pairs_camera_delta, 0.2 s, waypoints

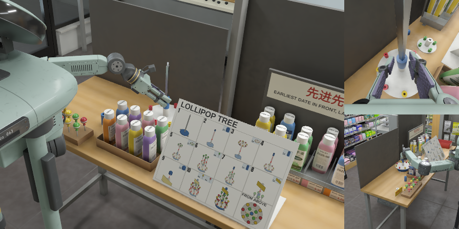R -33 -66 1568, 73 52 45, 12 55 -83, 36. Base. Camera 946, 4 -83 -55

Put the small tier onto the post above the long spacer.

position x=-20 y=-12 z=-20 rotation rx=-0.3 ry=+0.7 rz=+0.0 | base forward=+0 left=+0 turn_left=+0.0
